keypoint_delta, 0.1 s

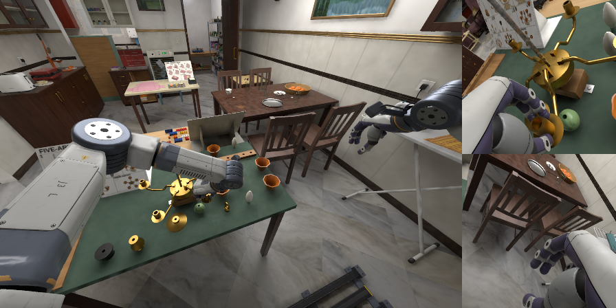R 417 301 407, 2 100 9, 17 -9 98, 34, tips 14 23 124, 24 71 126, 6 72 125, -10 40 66, -21 39 60. L -100 537 379, -5 100 4, 94 6 -34, 16, tips 14 -30 124, 24 -62 125, 6 -61 124, -10 -43 56, -22 -42 51. Base. Head 0 40. Camera 1478, 0 64 77, 100 0 0

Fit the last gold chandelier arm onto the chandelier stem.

R500500500t500500500i500500500r500500499l500500500 L499507500488499503516501493t501487497i499507498m500508496r500500499l501501501 B500500500
